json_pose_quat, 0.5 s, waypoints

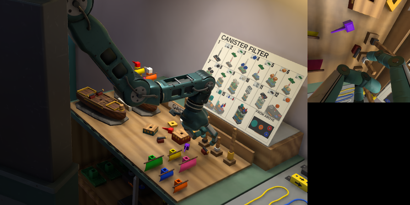R 464 -300 875, 32 -28 -91, 67 -61 42, 45, tips 0 30 105, 24 14 152, -30 17 152. Base. Camera -794 -590 1705, 82 32 -48, 39 -92 6
{"arm": {"position": [0.464, -0.300, 0.875], "rotation": [0.197, 0.892, 0.397, 0.092], "gripper": 0.045, "thumb": [0.000, 0.030, 0.105], "index": [0.024, 0.014, 0.152], "middle": [-0.030, 0.017, 0.152]}, "base": [0.000, 0.000, 0.000]}

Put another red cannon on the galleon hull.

{"arm": {"position": [0.463, -0.302, 0.865], "rotation": [0.196, 0.892, 0.397, 0.091], "thumb": [0.000, 0.030, 0.106], "index": [0.026, 0.015, 0.152], "middle": [-0.031, 0.018, 0.153]}}
